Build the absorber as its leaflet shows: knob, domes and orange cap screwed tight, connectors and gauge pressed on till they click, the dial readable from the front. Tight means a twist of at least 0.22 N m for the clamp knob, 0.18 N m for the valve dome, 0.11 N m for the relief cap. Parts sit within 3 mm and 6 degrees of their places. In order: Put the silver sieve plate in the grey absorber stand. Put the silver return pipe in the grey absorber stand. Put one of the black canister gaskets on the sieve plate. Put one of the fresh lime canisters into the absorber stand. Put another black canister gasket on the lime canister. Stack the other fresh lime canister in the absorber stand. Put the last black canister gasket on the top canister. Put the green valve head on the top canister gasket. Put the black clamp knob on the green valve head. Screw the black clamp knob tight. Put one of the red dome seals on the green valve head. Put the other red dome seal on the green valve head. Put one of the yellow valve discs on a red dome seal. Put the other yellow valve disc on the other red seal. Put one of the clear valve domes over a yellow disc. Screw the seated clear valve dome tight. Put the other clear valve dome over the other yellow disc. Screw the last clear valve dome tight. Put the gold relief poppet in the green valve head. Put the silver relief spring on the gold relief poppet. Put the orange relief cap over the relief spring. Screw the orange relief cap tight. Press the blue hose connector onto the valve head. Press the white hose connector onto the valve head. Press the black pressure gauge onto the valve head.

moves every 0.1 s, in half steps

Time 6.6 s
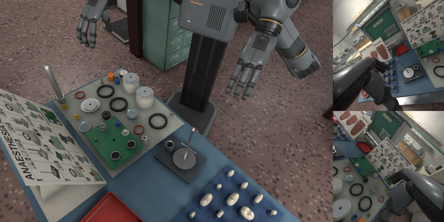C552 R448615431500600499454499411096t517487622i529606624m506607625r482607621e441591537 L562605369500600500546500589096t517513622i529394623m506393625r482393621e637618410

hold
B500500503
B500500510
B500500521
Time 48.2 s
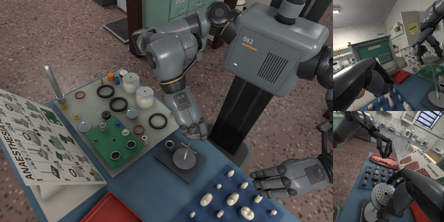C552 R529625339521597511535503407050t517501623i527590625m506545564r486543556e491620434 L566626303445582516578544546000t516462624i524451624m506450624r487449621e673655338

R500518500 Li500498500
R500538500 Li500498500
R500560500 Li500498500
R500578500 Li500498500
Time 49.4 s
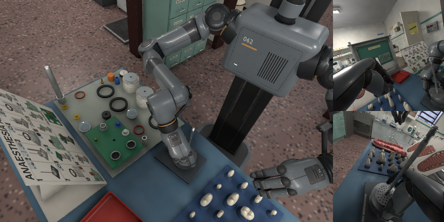C552 R529670339521597512535504407051t517500624i528590625m506545564r486543556e496638443 L566626303445582516578544546000t516462624i524451624m506450624r487449621e673655338

R500528500t500498500i500501500 Li500498500
R500518500t500496500i500505500m500500502r500499502 Li500498500
Rt500492500i501510500m500500506r500499505 Li500498500
Rt500493499i501508500r500497506 Li500498500
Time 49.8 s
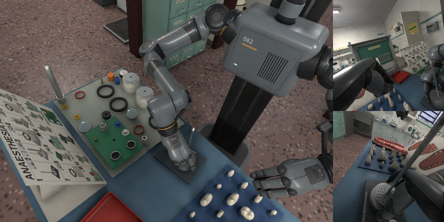C552 R529673339521597512536503407060t517494624i528598625m506544567r487542559e497639444 L566626303445582516578544546000t516462624i524451624m506450624r487449621e673655338

Ri501506500m500500506r500498507 Li500498500
Rt500498500m500500505r500499505 Li500498500
R500496500i500501500m500499505r500500504 Li500498500
R500488500 Li500498500
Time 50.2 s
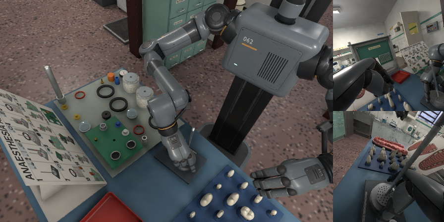C552 R529673339521597511535503407065t517491623i529601625m506544574r487540566e497639444 L566626303445582516578544546000t516462624i524451624m506450624r487449621e673655338

R496478502m500500502 Li500498500
R489466505 Li500498500
R479462512 Li500498500
R465468519 Li500498500
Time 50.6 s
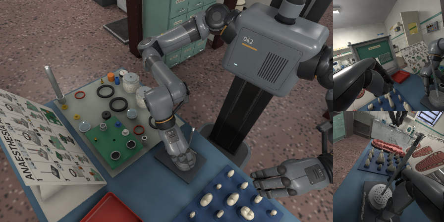C552 R525666341521597511535503407065t517491623i529601625m506544575r487540566e495637444 L566626303445582516578544546000t516462624i524451624m506450624r487449621e673655338

R461480521 Li500498500
R470488516 Li500498500
R484494508 Li500498500
R495496503 Li500498500
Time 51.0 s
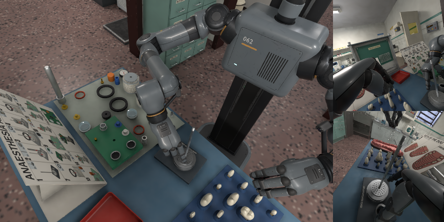C552 R520663344521597511535503406065t517491623i529601625m506544575r487540566e494635448 L566626303445582516578544546000t516462624i524451624m506450624r487449621e673655338

Li500498500
Li500498500
Li500498500
Li500498500
Rt500499500i500501500m500501509 Li500498500
Rt500498499i500503499m500513532 Li500498500
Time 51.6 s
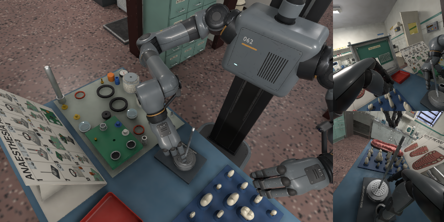C552 R520663344521597511535503407066t517490623i529601625m506544580r487540566e494634448 L566626303445582516578544546000t516462624i524451624m506450624r487449621e673655338

Rt500497499i500504499m500541547 Li500498500
Rt500497499i500505498m500554538 Li500498500
Rm500549519 Li500498500
Rm500527502 Li500498500
